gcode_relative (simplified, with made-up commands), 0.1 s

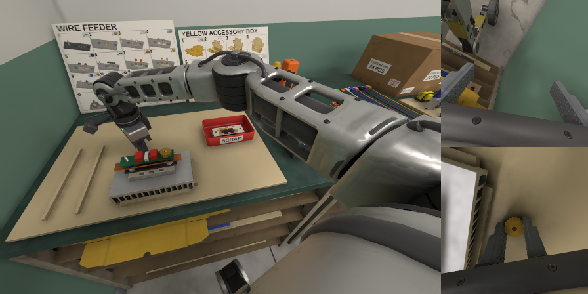R 546 -14 29, 0 0 -100, 98 22 0, 25. L 20 375 246, 0 0 -100, 0 100 0, 110. Base. Head -30 45. Camera 110 -41 408, 61 -36 -70, -51 -86 0

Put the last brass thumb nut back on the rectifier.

T1 G91 G1 X0.1 Y0.2 Z15.3 A0.0 B0.0 C0.0 S0.2
